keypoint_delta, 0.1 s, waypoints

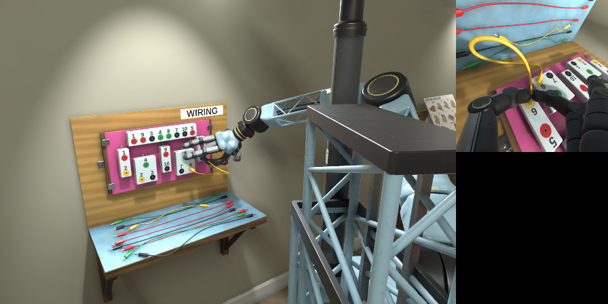R -96 403 1198, -73 66 17, -63 -57 -53, 0, tips 0 -13 158, 30 110 169, 0 9 159, -30 110 168. Base. Camera 1342, 0 29 96, 100 1 0

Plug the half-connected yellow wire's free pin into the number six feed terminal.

R492501508505505503499500499t500511494i500489507m500483490r500489506 B500500500
